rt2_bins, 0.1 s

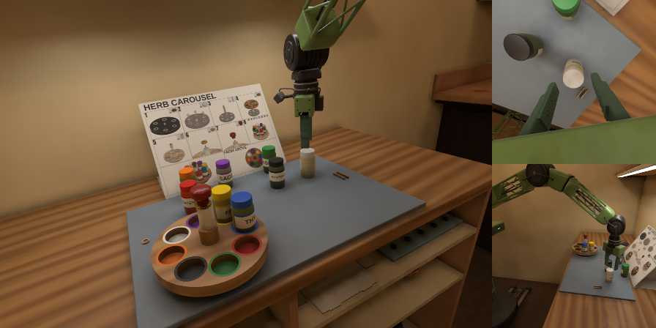R 1089 -188 118, 0 1 -100, 71 -70 0, 58. Base. Camera 512 258 372, 84 -37 -39, -44 -89 -11

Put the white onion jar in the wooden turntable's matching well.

0 128 128 123 128 128 128 112 128 128 128
